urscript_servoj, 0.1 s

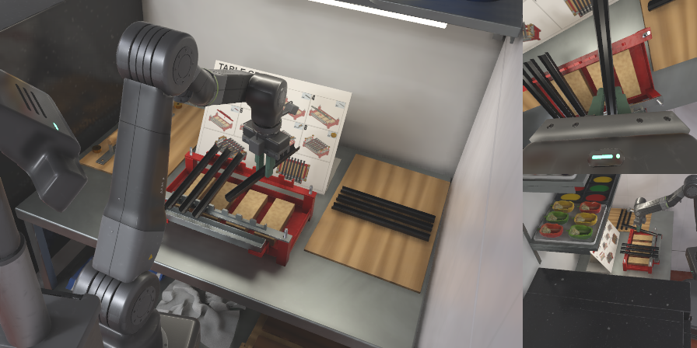R joints 17 30 84 0 62 14, 514 -208 178, 5 -2 -100, -52 -85 -1, 19. Torso joints 470. Base. Camera -506 -308 982, 78 8 -62, 15 -99 6
servoj([0.2962, 0.5306, 1.4688, -0.0061, 1.0885, 0.2526])
rq_move(211)
set_torso([0.470])
set_base([0.000, 0.000, 0.0000])

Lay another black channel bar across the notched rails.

servoj([0.2056, 0.5070, 1.5359, -0.0069, 1.0468, 0.1913])
rq_move(255)
